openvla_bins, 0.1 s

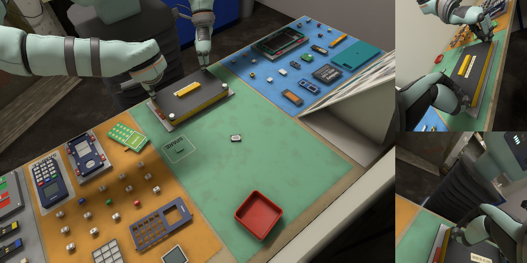R -128 -109 664, 9 59 80, -25 -76 59, 3, tips 12 28 104, 13 50 105, 5 37 53. L 18 -200 715, 8 58 81, -8 -81 59, 3, tips 12 -29 104, 14 -51 105, 6 -38 53. Base. Camera 500, -9 -59 -80

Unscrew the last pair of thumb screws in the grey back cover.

128 128 128 125 104 96 0 128 128 128 128 128 128 128 128 128 128 128 128 124 104 96 0 128 128 128 128 128 128 128 128 128 128 128 128
